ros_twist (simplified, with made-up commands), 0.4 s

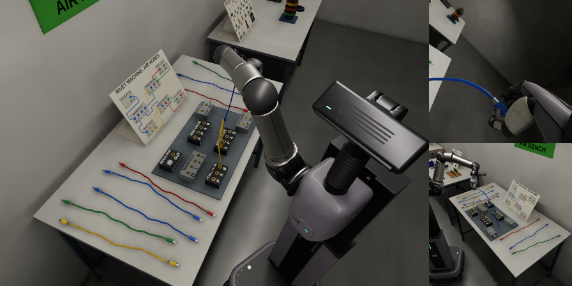R -89 -506 421, -29 15 -94, -95 7 31, 2, tips 15 28 90, 16 47 91, 6 37 52, -8 36 47. Base. Camera 606 153 1118, -40 -51 -76, -81 58 4

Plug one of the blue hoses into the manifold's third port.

twist: {linear: {x: 0.011, y: -0.006, z: -0.006}, angular: {x: -0.02, y: -0.02, z: -0.03}}
gripper: {position: 0.000}
thumb: {thumb_x: 0.000, thumb_y: 0.000, thumb_z: 0.000}
index: {index_x: 0.000, index_y: 0.000, index_z: 0.000}
middle: {middle_x: 0.000, middle_y: 0.000, middle_z: 0.000}
ring: {ring_x: 0.000, ring_y: 0.000, ring_z: 0.000}
cmd_vel: {linear: {x: 0.000, y: 0.000}, angular: {z: 0.000}}
